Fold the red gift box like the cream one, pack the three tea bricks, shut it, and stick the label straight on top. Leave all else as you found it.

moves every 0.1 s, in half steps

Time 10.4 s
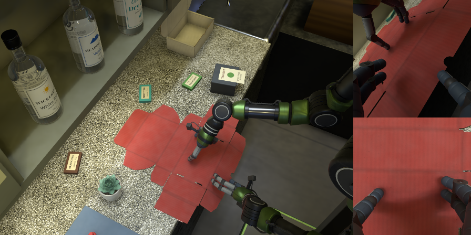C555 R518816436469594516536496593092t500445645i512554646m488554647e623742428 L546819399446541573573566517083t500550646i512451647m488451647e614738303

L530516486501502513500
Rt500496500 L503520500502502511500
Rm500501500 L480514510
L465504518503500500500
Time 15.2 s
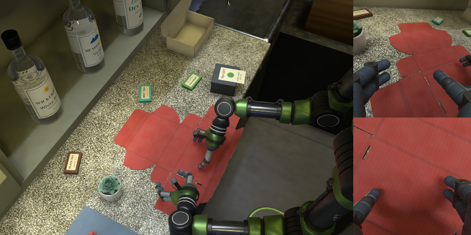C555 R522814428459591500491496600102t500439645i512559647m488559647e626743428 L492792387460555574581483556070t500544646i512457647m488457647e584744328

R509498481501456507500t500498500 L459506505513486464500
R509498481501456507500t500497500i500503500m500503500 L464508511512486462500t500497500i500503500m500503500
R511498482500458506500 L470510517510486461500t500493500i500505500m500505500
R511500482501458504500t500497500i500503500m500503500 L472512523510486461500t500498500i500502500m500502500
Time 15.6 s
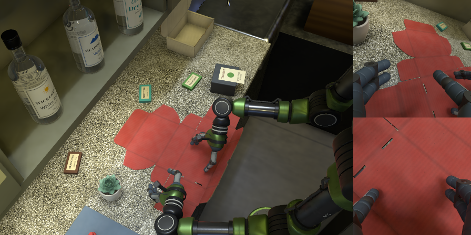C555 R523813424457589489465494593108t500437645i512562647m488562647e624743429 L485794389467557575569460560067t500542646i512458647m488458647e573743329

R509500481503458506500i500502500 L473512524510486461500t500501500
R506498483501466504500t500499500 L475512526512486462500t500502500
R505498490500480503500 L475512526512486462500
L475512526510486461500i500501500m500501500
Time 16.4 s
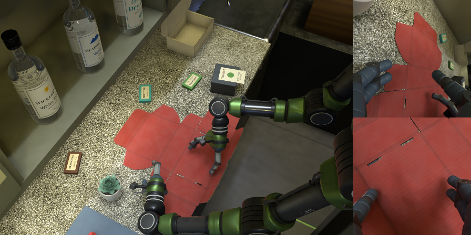C555 R524813421457588480445492583112t500435645i512564647m488564647e621742429 L475799398483559579529427561062t500540646i512461647m488461647e554737333

L490504512505494482500t500501500i500499500m500499500
Li500498500m500498500
hold
hold
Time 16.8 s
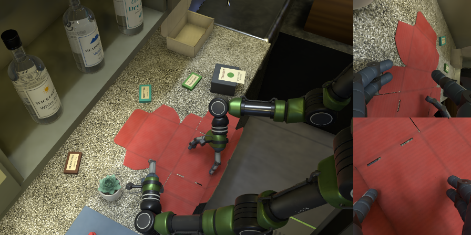C555 R524813421457588480445492583112t500435645i512564647m488564647e621742429 L473800400486559580522423560063t500540646i512461647m488461647e551736333

hold
R503500500
hold
R501500501
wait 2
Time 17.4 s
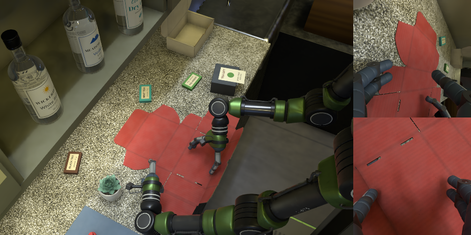C555 R524813421457588480445492583112t500435645i512564647m488564647e621742429 L473800400486559580522423560063t500540646i512461647m488461647e551736333

hold
R503508503 L504512502
R503518503 L504528504
R501522504497498500500 L503538506
R500518503496498498500 L503538506
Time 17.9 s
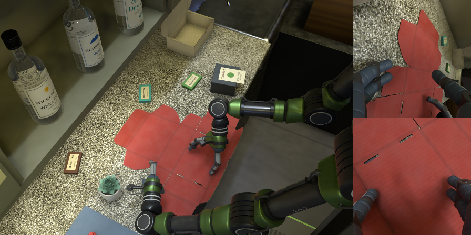C555 R524816422457588480445493583112t500435645i512564647m488564647e620742430 L473804400486558580522423560063t500540646i512461647m488461647e547734334

R501512501499500501500 L503524503
R506512500501500504500
R507510499505500512500t500502501
R509510498509500516500m500501499
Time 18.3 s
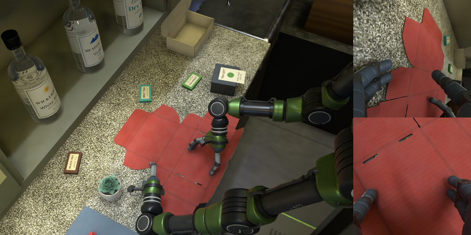C555 R524816422456587478445492583113t500433645i512564647m488564647e620742430 L474807401486558580522423560063t500540646i512461647m488461647e542731335

R509508498512502519500t500503501
R509508498515502522500 L503500503
R510508496516502526500t500503501 L512500522
R510508496519502529500 L522498542
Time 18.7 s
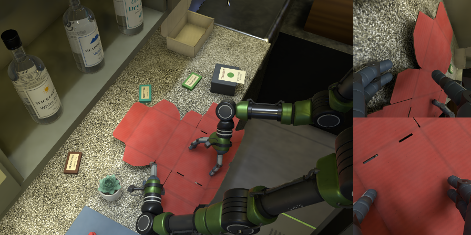C555 R525816422447583483446482582113t500433645i512564647m488564646e628743428 L474807401486559580522423560063t500540646i512461647m488461647e542731336

R509510498515502522500t500504502m500500501 L532496555
R504510499509502513500 L532494555499498501500
R501512501m500499501 L530492554
L528492548497498500500
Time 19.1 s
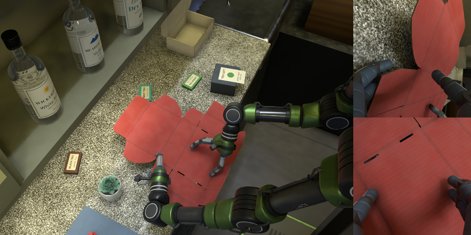C555 R526815421437577488449471581113t500435646i512564647m488565646e633744426 L480806411485559579522424561063t500540646i512461647m488460647e550735338

Rm500498501 L526492546
L526496546497500500500
Rt500505501m500497501 L529500549m500504500
R497512503503502500500t500504501i500498500m500496501 L528502548499500501500t500499500i500501500m500501501
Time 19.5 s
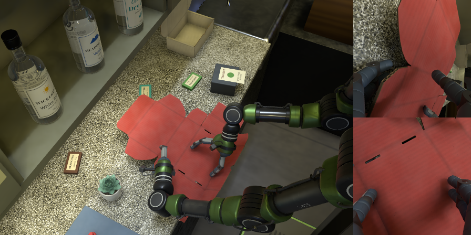C555 R526815421438577487449472581114t500434645i512564647m488566646e633744426 L483805419486561578522425563064t500540646i512461647m488458646e555737340

R496514504498502491500t500508502i500494501m500493502 L524506532498506513500t500495499i500504499m500503500
R494516505492500483500t500512503i500492502m500490502 L519508515499516525500t500494499i500505500m500503500
R494516505488500475500t500511502i500495501m500491502 L517512501499522534500t500494500i500505500m500504500
R494516505488500475500t500509502i500498500m500492501 L517512498497526535500t500494500i500506500m500505500
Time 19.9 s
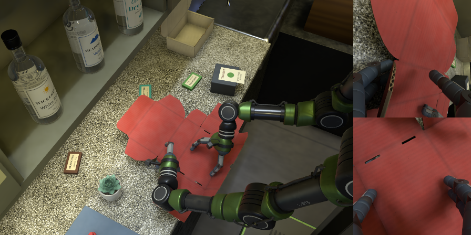C555 R525816421443581484447479582111t500433645i512558648m488566646e627743428 L487806423484560578533429562058t500536645i512462646m488460647e555737342

R496516504488500478500t500507502i500501500m500493502 L517512498497526535500t500495499i500508499m500506499
R497516503488500481500t500505501i500503499m500495501 L520510498497528535500t500500501i500501500m500501500
R497516503487500480500t500504501i500504500 L521508497497528535500t500504501i500505500m500505500
R500516503485500481500t500503500i500503499m500496501 L521506497497528535500t500500501i500502500m500502500
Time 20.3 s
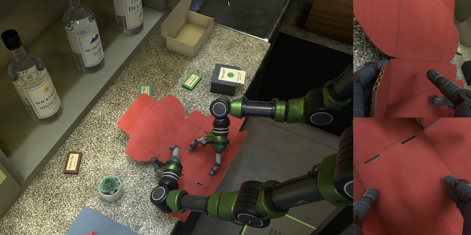C555 R524816422455587478445493583110t500435646i512559648m488565646e620742430 L490809422484558580560442554059t500533646i512456647m488459647e552735343

R500516503t500502500i500503499m500497501 L520504492498524537500t500492498i500509499m500508499
R503514500493500493500 L522500491503522538500t500483495i500517498m500515497
Rt500498500i500503500m500499502 L522496488507522540500t500475491i500527496m500524495
Ri500502500 L525496488508522539500t500477491i500529495m500525494
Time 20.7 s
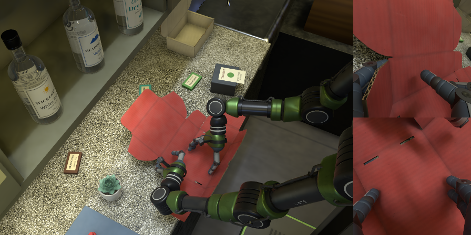C555 R524817422459588477446497584109t500437646i512562647m488565645e618741431 L492810421482553583579458544039t500518641i512459646m488464646e553736342

L523496490507522540500t500516504i500509500m500504500
Rt500499500m500498502 L524498491505522538500t500525507i500501501m500497501
Rt500499500 L526498490505522538500t500524507i500497502m500493502
Rm500498502 L526500487505522538500t500509502m500497501
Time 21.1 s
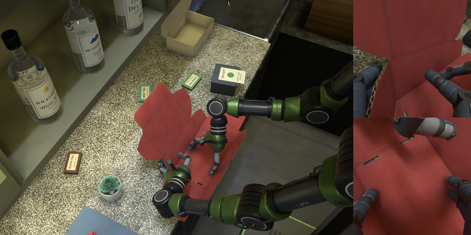C555 R524817422459588477446496584112t500435646i512564647m488565646e618741431 L496809419482545587591475532046t500529644i512464647m488468646e554737341

Rm500498502 L525502485505522538500t500504500i500503500m500497500
Rm500498502 L525504485504522540500t500505500i500503500m500496500
Rt500501500m500497502 L526508484504522540500i500505499m500496500
L528512486502522541500t500505500i500505499m500495499
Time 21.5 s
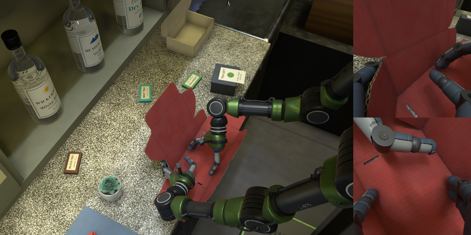C555 R524817422458588477446496584113t500434645i512564647m488565646e618741431 L500810416484537591598500517061t500537645i512457647m488461647e557738339

Rm500497502 L526518487500522541500
L520526490497522541500t500503500m500497499
L514532492495520539500i500510499
Rm500496502 L510536493494516538500i500511499
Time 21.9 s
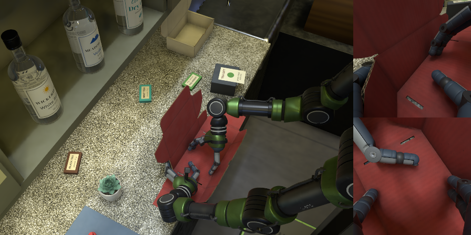C555 R524817422458588477446496584112t500435646i512564647m488565646e618741431 L503813414487534593597525504068t500541645i512455647m488457646e558738339

L506526497495510527500i500512499m500501500
L504516499m500502500
Li500511500m500503500
Lt500502500
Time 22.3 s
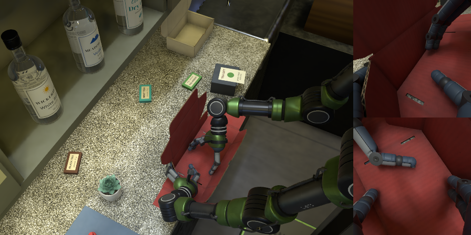C555 R524817422458588477445496584112t500435646i512564647m488565646e617741431 L504815414488533594594534500064t500540645i512458646m488458646e557738339

Rm500495502
R501512501 Lt500503500i500510500
R501504501m500495502
R503494503 Lt500503501
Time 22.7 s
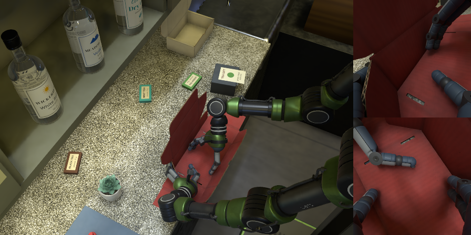C555 R524816422459588477445497584112t500435646i512564647m488565647e617741431 L503815414488533594594534500064t500540645i512460646m488460646e557738339

R501484504m500495502
R504474510496500498500t500499500i500501500 Lt500503501
R522470539502504509500m500500499 Li500508500
R546472571509510519500t500498500i500501500m500504499
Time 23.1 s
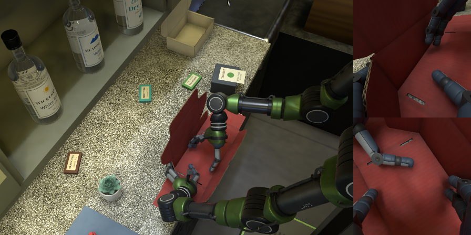C555 R525813425458588476446498584111t500435645i512564647m488560648e619741431 L503815414489533594594533500064t500541646i512461646m488460646e557738339

R562474595515514525500t500499500i500501500m500505498 Li500507500
R566474602516514526500t500499500i500501500
R566476602517514528500 Lt500503500i500507500
R564478602517514528500t500499500i500501500m500502500 Lt500504500i500507500
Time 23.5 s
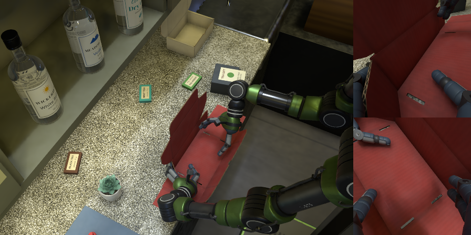C555 R536808443443581487454482587115t500433645i512565647m488565647e636744428 L503815414489533594594534500064t500541646i512461647m488460646e557738339

R555478601517512528500
R541478601517506528500t500497500i500503500m500503500 Li500506500
R511482598515492525500
R485486596513476520500t500497500i500503500m500503500
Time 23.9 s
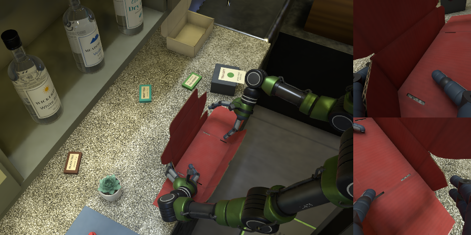C555 R543804461430571496462466586120t500430645i512568647m488568647e642744425 L503815414488533594594534500064t500541645i512460647m488460646e557738339

R462486595513468518500i500502500 Lt500504501
R454486594512464516500t500497500i500503500m500503500
R452486593512462516500 Lt500505501i500506500
R451486591512462516500t500497500i500503500m500503500
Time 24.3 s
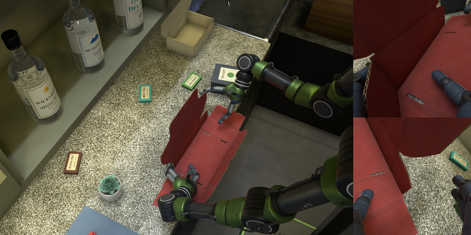C555 R537802476424564487450457575126t500428645i512571647m488571646e628742439 L503815414489533594594534500064t500541646i512460647m488460646e557738339

R448490588512464516500t500498500 Lt500505500
R444494581512468513500
R437504553508478509500 Li500505499
R433510518
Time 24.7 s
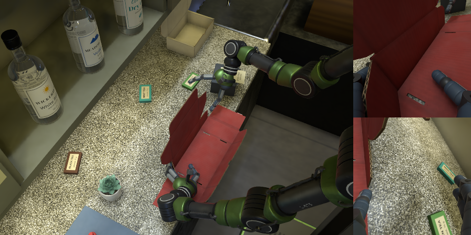C555 R525800492423557473440446559126t500425645i512574646m488574646e613734456 L503815414489533594594533499064t500541645i512460647m488460646e557738339

R446512482501500499500
R468508462499506496500 Lt500506500i500505500
R496506460492516488500
R518504470485524484500
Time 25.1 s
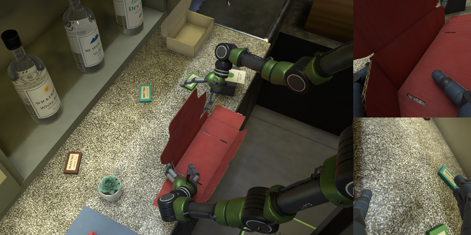C555 R518802488423559474440448561126t500425645i512574646m488574646e610733456 L503815414489533594594533499064t500541645i512460646m488460646e558738339

R532504482482530481500 Li500505500
R536506483481532479500t500502500i500499500m500499500
R536508483482536481500t500506502i500496502m500495502 Lt500506501
R535510479484538482500t500513504i500490503m500490503
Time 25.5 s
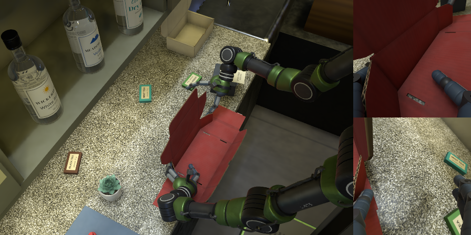C555 R524803485427566483448463577126t500428646i512573647m488572647e616737450 L503815414489533594594534500064t500541645i512460646m488460646e558738339

R534510477485538487500t500524505i500481505m500481505 Lt500507501i500504501
R534510477485538487500t500526504i500479504m500479504
R534510477485538487500t500528500i500477502m500477502
R531510477486538485500t500520498i500483500m500483500
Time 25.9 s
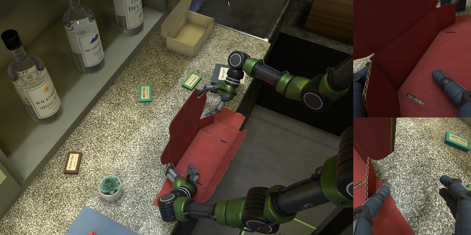C555 R530805481431572493465475590075t500458651i512550652m488550652e623741443 L503815414489533594594534500064t500541646i512460647m488460646e557738339

R525508474488536490500t500514496i500486498m500487498
R520508471490532493500t500508496i500490497m500491497 Li500504499
R515506470492530494500t500496498i500500498m500500498
R514506468492530494500t500500498i500493497m500493497
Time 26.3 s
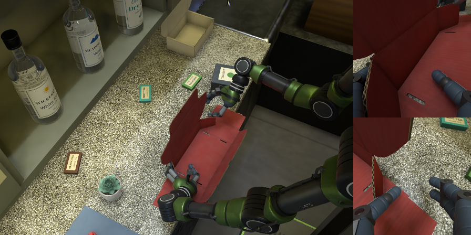C555 R535807477435576503484483597047t500472647i512536649m488536649e630743436 L503815414489533594594534500064t500541646i512460647m488460646e557738339

R511506468490530495500t500491499i500500498m500500498 Lt500508500
R511506468490530495500t500495499i500497498m500497498
R502504460493532495500t500485499i500508499m500508499
R491504451497534497500t500477498i500516499m500516499
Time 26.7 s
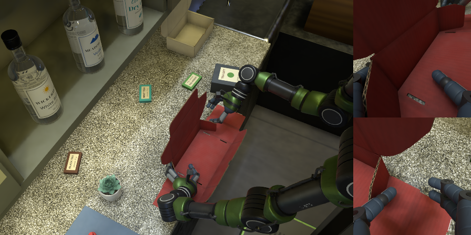C555 R536808471439579511503489599054t500464646i512535647m488535647e636744430 L503815414489533594594534499064t500541645i512460646m488460646e557738339

R477502448499536499500t500468497i500522500m500522500 Li500503500
R465500450499534501500t500471497i500517500
R451500464500526503500t500479497 Lt500508500
R444500478 Li500503500
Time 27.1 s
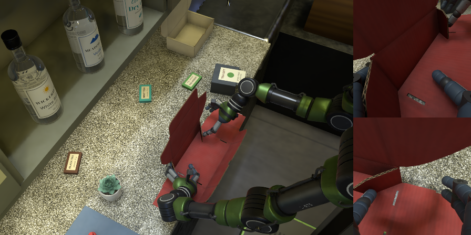C555 R532808463443579521521489597104t500434643i512555647m488555647e640744426 L503815414489533594594534499064t500541645i512460646m488460646e557738339

R457500491t500497499
R485496498t500502501
R527470508499500499500t500505502 Li500502500
R562442514499500496500t500507502
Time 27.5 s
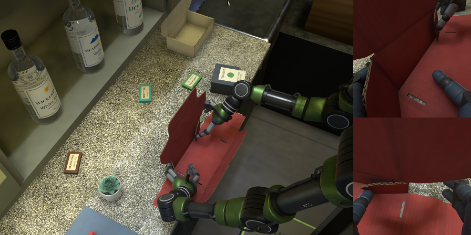C555 R526808462443579524525489596111t500429643i512557647m488557647e638744427 L503815414489533594594533499065t500542645i512460646m488460646e557738339

R583428519496500493500t500509502
R590434521496498490500t500513503
R602466507496494490500t500510502 Li500504500
R614496491496490490500
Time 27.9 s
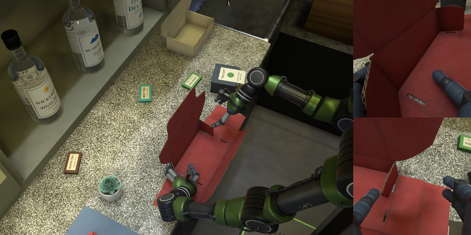C555 R543796465447582521523490597100t500439645i512557647m488557647e647744421 L503815414489533594594533499065t500541645i512459647m488460646e557738339

R623514480498488491500
R624518476498488491500
R626522474499488493500
R617526477499490493500 Lt500508501i500505500
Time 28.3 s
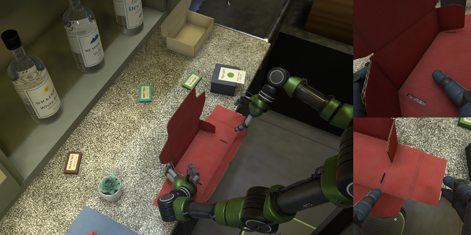C555 R562798462449585516516491598098t500441645i512557647m488557647e657742410 L503815414489533594594533499065t500541645i512459647m488460646e557738339

R580544489497492494500
R534560504497494494500
R488558522499500496500
R459538532499506496500
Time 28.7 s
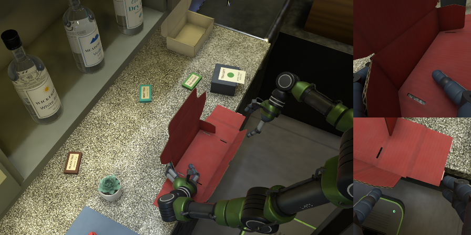C555 R574808461451586513511492599098t500441645i512557647m488557647e657741407 L503815414489533594594534499065t500541646i512460647m488460646e557738339

R444504530499514493500
R437476520496522490500
R441466500494530484500 Li500504499
R443468482491532481500 Lt500508500
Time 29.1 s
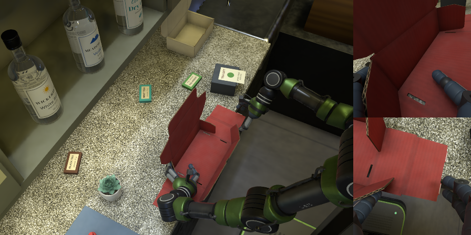C555 R564807465459590517522492597098t500441645i512557647m488557647e653743414 L503815414489533594594534499065t500541646i512460647m488460646e557738339

R451478461488528475500
R457488447487522474500
R464500438484514474500 Li500504500
R475512431483506475500t500499500
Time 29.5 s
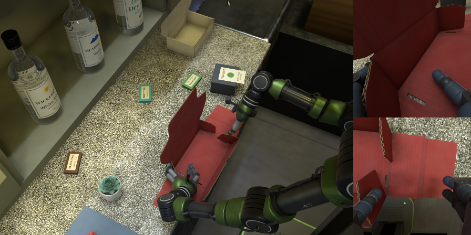C555 R556804456476596515535494593097t500442646i512557647m488557647e649744420 L503815414489533594594533499065t500541646i512460646m488460646e557738339

R490522430485502478500
R503526435489500483500
R509520457493500490500t500498500
Lt500508500
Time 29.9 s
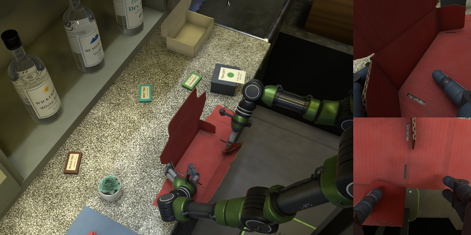C555 R555808445488599508536497593098t500442646i512557647m488557647e647744422 L503815414489533594594533499065t500541646i512460646m488460646e557738339

R503502494 Li500503500
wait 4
R500500500
hold
hold
hold
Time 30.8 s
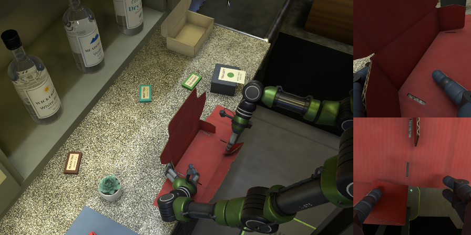C555 R556808444488599507536498593098t500441646i512557647m488557647e647744422 L503815414489533594594534499065t500541645i512460646m488460646e557738339

R500494503501500501500 Li500503501
R496468522507500510500
R492438545512500522500
R499420558517500530500
